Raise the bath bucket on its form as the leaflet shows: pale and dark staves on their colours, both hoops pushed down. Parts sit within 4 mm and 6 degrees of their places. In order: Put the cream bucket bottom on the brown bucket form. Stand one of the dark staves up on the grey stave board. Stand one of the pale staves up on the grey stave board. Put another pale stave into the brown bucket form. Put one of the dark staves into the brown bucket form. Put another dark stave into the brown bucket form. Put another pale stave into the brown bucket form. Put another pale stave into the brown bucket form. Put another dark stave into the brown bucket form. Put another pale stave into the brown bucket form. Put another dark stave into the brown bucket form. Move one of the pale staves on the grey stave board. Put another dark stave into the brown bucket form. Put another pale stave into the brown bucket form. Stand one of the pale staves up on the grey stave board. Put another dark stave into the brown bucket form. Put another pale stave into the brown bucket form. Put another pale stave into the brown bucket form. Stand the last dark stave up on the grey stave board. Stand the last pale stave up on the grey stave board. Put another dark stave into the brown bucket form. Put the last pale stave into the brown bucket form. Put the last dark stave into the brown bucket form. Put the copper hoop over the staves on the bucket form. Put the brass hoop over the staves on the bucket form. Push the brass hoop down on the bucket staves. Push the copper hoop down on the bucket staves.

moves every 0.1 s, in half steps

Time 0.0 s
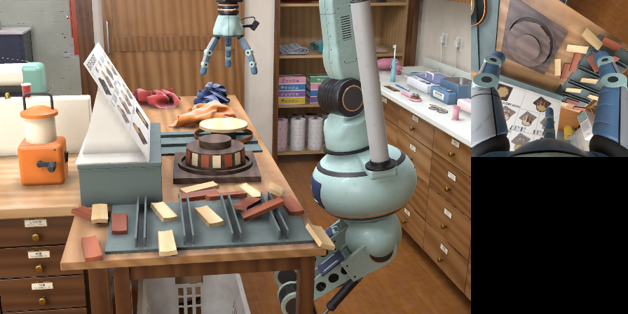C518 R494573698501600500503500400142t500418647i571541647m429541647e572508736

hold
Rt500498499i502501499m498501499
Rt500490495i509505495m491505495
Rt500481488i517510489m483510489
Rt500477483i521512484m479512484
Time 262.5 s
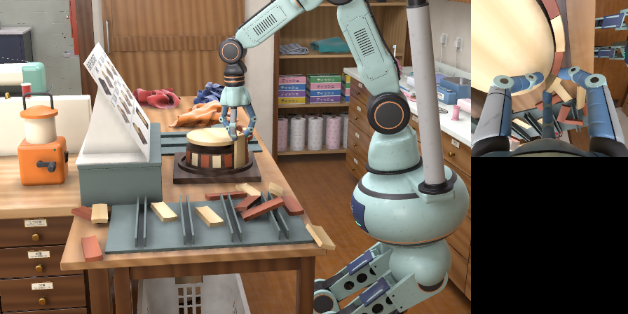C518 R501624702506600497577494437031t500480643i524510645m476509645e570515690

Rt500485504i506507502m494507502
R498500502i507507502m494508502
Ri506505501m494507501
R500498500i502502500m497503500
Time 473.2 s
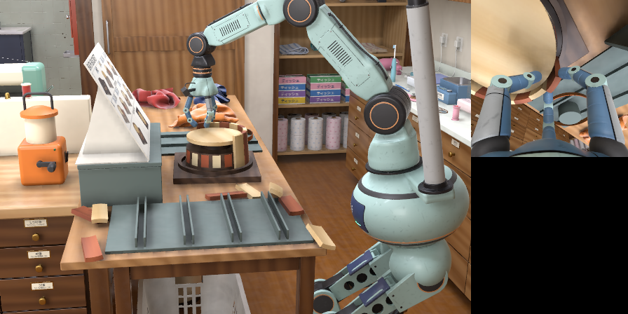C518 R474624737501600498456503590038t500474645i525511646m475512646e548531705

R501500496t500488503i506508501m493507501
Ri505506501m494506501
R502498500i502503501m497503501
R500492502
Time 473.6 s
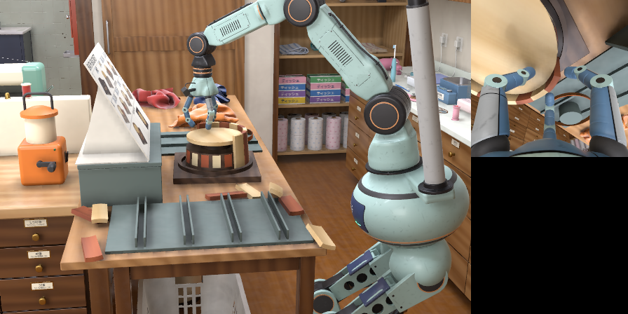C518 R475624736501600498456503590055t500465647i531518647m469518647e548531705

R500482502m500499500
R500470500500498500500
R503462495500494500500t500496500i503501500m498501500
R520462476500478498500
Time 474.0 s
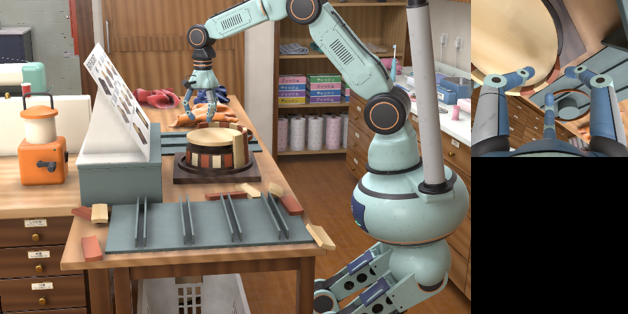C518 R475617736501600498453503588057t500463647i532518647m468518647e550529704

R536468452499458496500
R549472429500440492500
R559478415500430490500
R564484410502426489500
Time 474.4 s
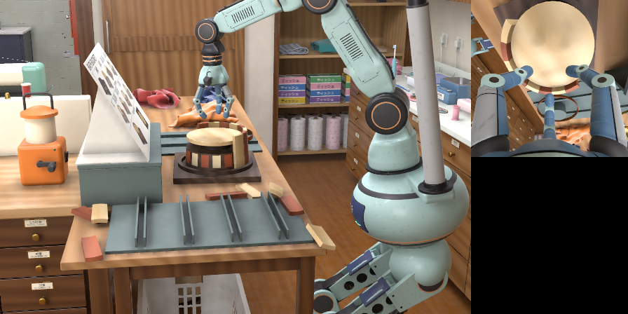C518 R487612720507600500419506558061t500461647i533519647m467519647e559522697

R564490410502426489500
R564496410502426489500
R566500408504426491500
R567502405504424491500
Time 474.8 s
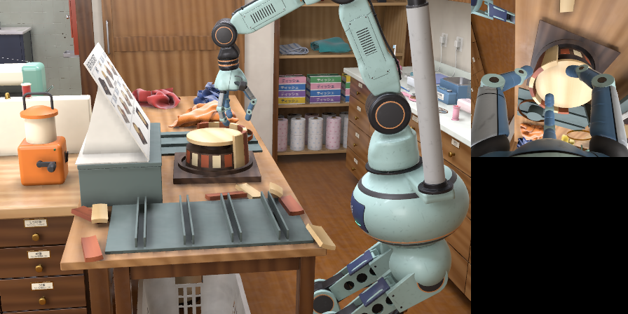C518 R501611700511599509401510506061t500461647i533519647m467519647e572514688

R567502407507424493500
R567502407507424493500
R566506410507426495500
R559528417507426495500
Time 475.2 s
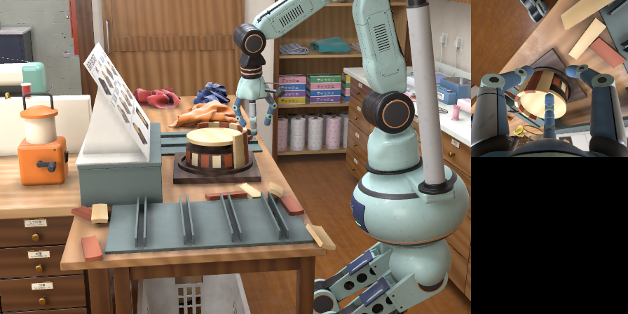C518 R515612681506598521414516452061t500461647i533519647m467519647e585510685

R551552429507426497500
R545570436508426498500
R545580438508426500500
R545582440506428501500
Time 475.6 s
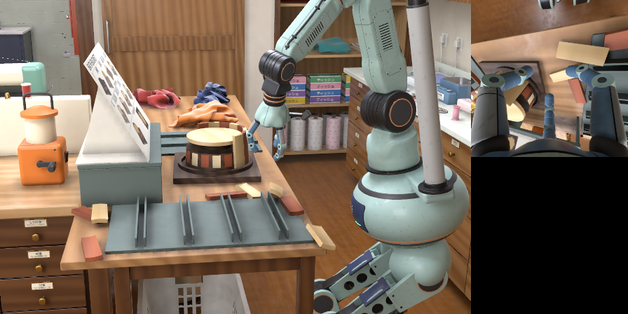C518 R526630666492596528458522412061t500461647i533519647m467519647e585510683

R542580445506432501500
R529560460504450501500
R518540476500470502500
R508522490498486500500
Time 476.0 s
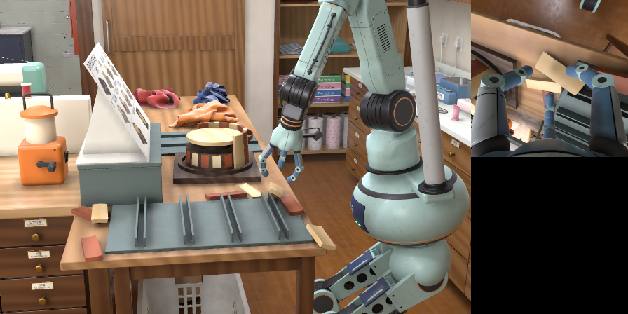C518 R530639660483595527482524405061t500461647i533519647m467519647e581511679

R502512498
R498504500500500500500
hold
hold
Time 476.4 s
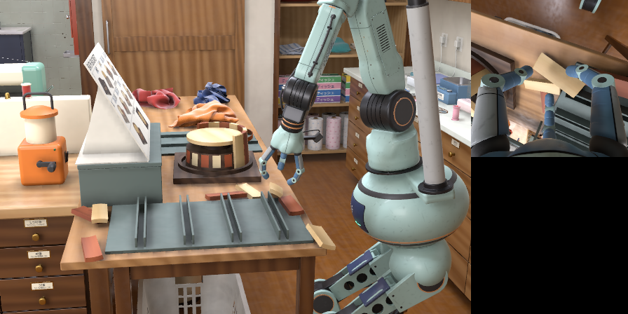C518 R530640660483595527483524404061t500461647i533519647m467519647e580512679

R498508500500502502500
R496516501501502506500
R496522501501502506500
R496522503499502506500
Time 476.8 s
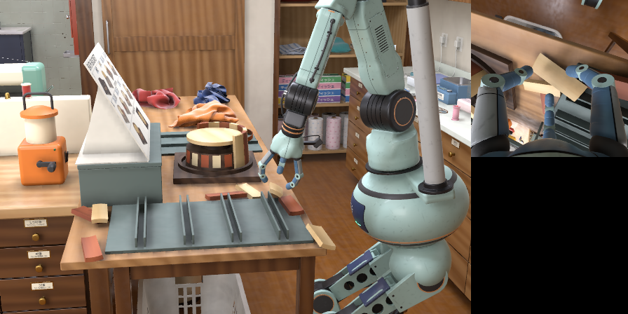C518 R529644660480594528480524405061t500461647i533519647m467519647e578513677

R496516503
R498510500
hold
hold
hold
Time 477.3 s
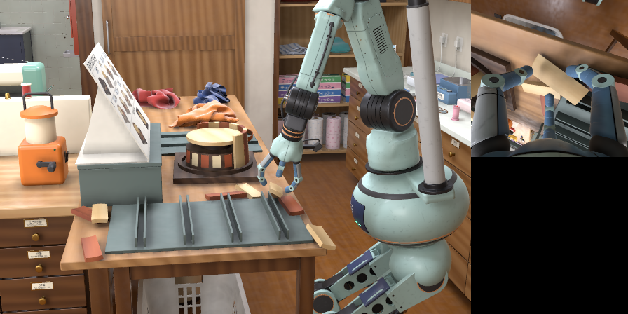C518 R529646661479594527480523405061t500461647i533519647m467519647e576513676

R500504500
R500506500
R500510500
R500512500
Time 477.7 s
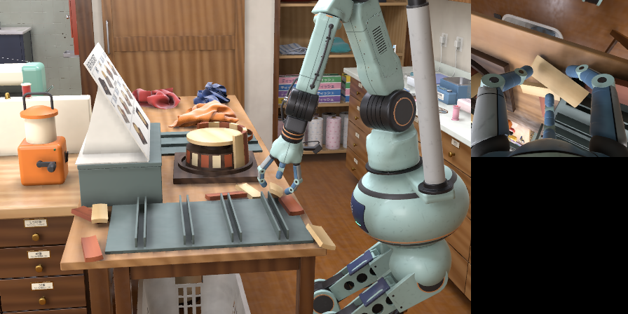C518 R529647661479594527480523405061t500461647i533519647m467519647e575514675

R498512500
R498508500
R498504500
hold
hold
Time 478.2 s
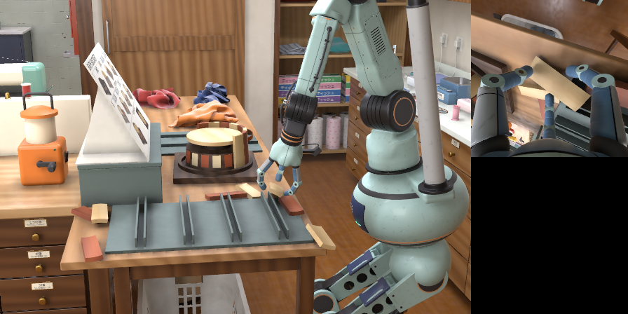C518 R529649661479594527480523405061t500461647i533519647m467519647e573515674

Rt500506500i494497500m506497500
Rt500512500i489494500m511494500
Rt500512500i489494500m511494500
Rt500509500
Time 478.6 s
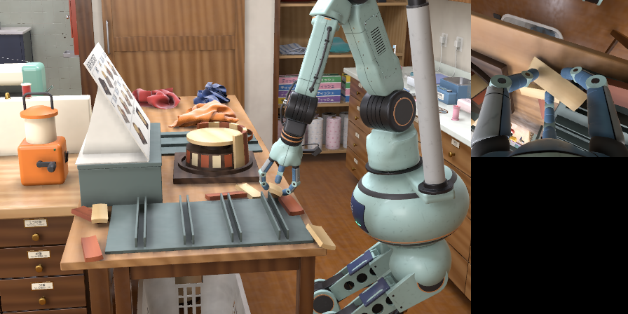C518 R529649661479594527480523405041t500473647i526514648m475514647e573515674

Rt500502499i495498498m504498498
Rt500503498i491496496m508496496
Rt500505497i487494494m512494494
Ri488495495
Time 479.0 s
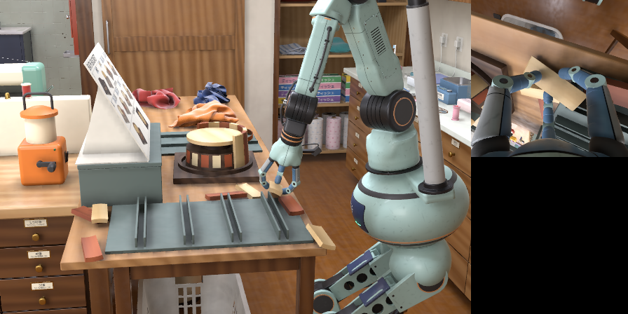C518 R529649661479594527480523405034t500478644i524511646m475511646e573515674

hold
hold
hold
hold
R500494500
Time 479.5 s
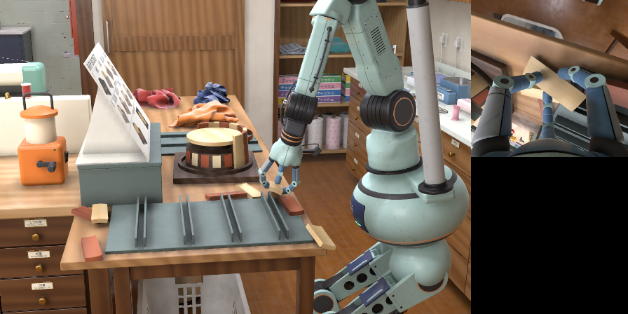C518 R529649661479594527480523405033t500480644i524510645m475510645e573515674

R498486498
R491472498
R483462497
R469462496
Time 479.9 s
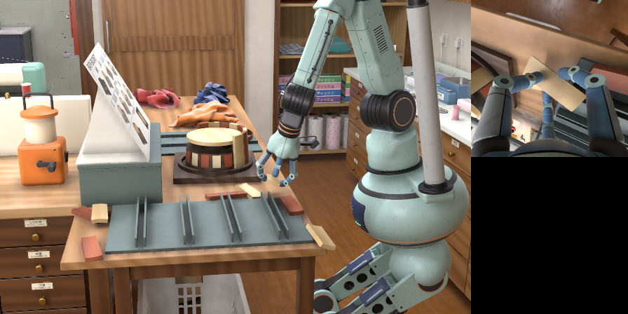C518 R526642660479594527480523405033t500480644i524510645m475510645e577513676

R453466491502500498500
R448476482503498495500
R451486469504494489500
R478498441511486475500
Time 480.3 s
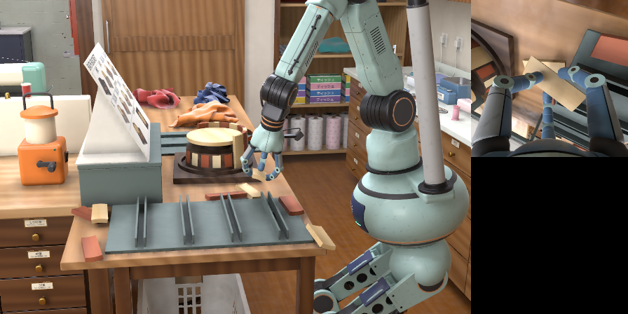C518 R516638655485594529485527405033t500480644i524510645m475510645e574514675

R506510415517480462500
R521516400520478457500
R524518404522478457500
R521520429516484468500
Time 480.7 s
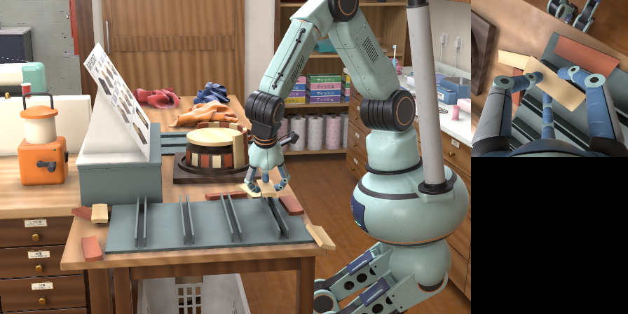C518 R521641635508590543510542410033t500480644i524510645m475510645e561525658

R510518459509490482500
R505512485
R501510496502500498500
R500506500500500500500
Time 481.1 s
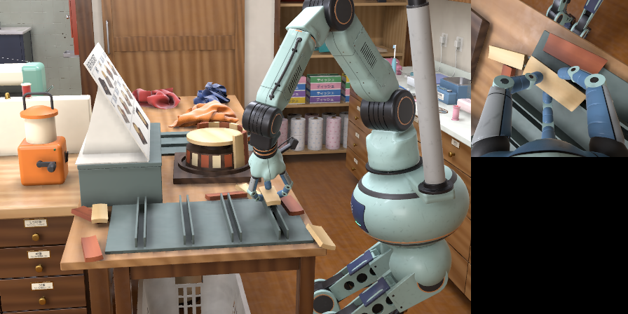C518 R522644632511588546515544412033t500480644i524510645m475510645e557530652

hold
hold
hold
R500504500
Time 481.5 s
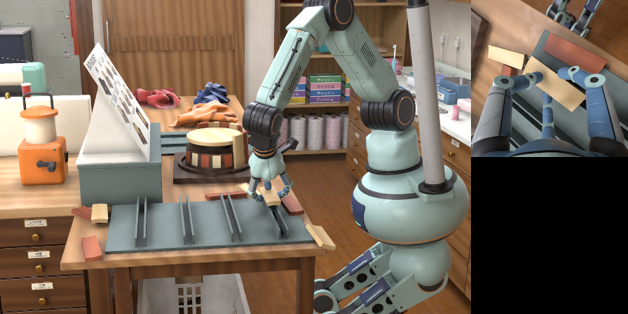C518 R522644632511588545515544411033t500480644i524510645m475510645e557530652

R498508498
R498510498
R498508498
R500506500
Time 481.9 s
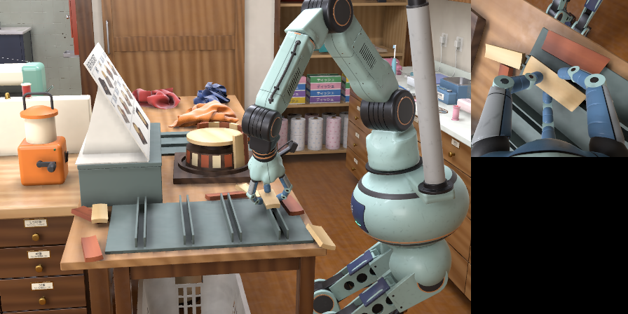C518 R521646631511588546515544411033t500480644i524510645m475510645e556531651

R500506500
R500500500
hold
hold
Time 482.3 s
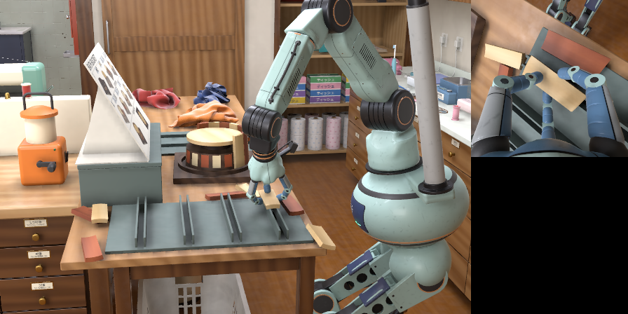C518 R521646631511588546515544411033t500480644i524510645m475509645e556531651

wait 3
Rm511497496
Rt500497500i492499497m508499497
Rt500490502i500504500m500504500
Rt500484503i507508501m493508501
Rt500486502i509509501m492509501
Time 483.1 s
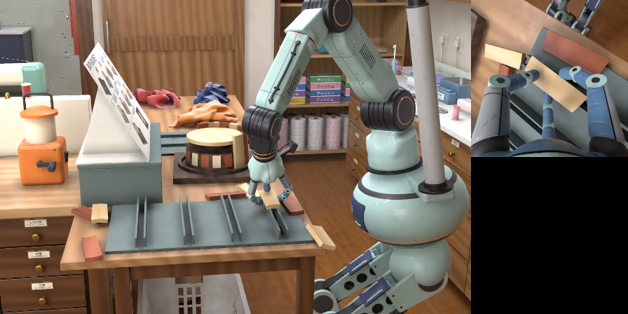C518 R521646631511588545515544411043t500470645i526513646m473513646e556531651

Rt500491501i509507501m492508501
Ri505503501m496504501
Ri501501500
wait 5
R500498500
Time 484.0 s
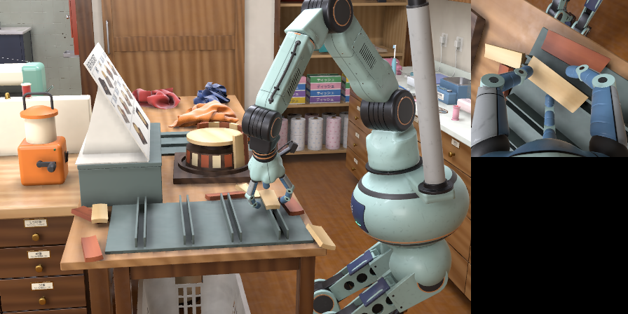C518 R521646631511588545515544411061t500462646i533519646m466520647e556531651

R500494500
R498482500
R496468499500496500500t500497500i502501500m498501500
R498464500496482501500t500485500i513507500m488507500
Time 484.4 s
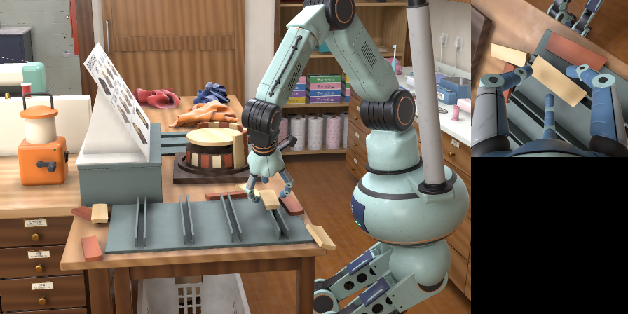C518 R521641631510589545518543412064t500460646i534520646m465520647e558529652

R502470500492462502500t500474500i523513500m478513500
R508474500488444500500t500467500i530518500m470517500
R511476502484434501500t500474500i525515500m476514500
R513480504484428499500t500487500m485508499
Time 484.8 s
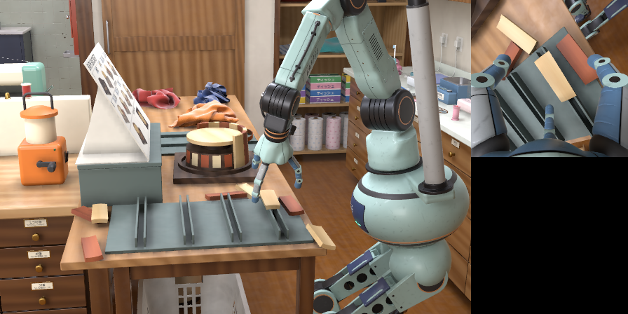C518 R522636631491593536553535423137t500424647i566538647m434538648e567521660

R515486503483428497500t500494500
R518492500484426493500t500496499
R521498502486426491500
R519506502486428491500t500500499
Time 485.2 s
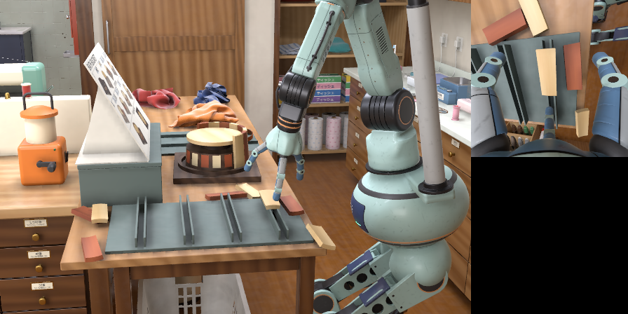C518 R526635631482597517589524460142t500419646i569540647m431539647e575515670

R515512503488428488500t500501500
R511516502489428486500
R506520501491428485500
R504518501494442489500
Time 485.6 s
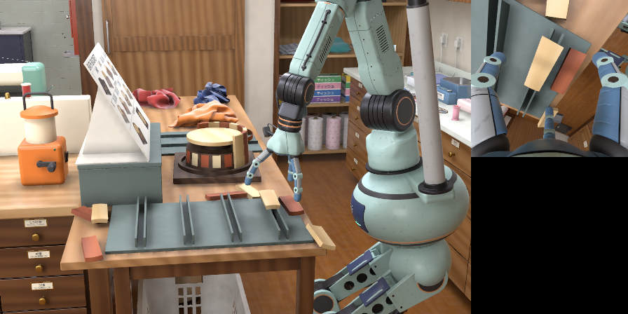C518 R528638631487599500599513510142t500420646i569540647m431539647e578513674

R502516502497464493500
R502512500499482496500
R502508500
R500504500
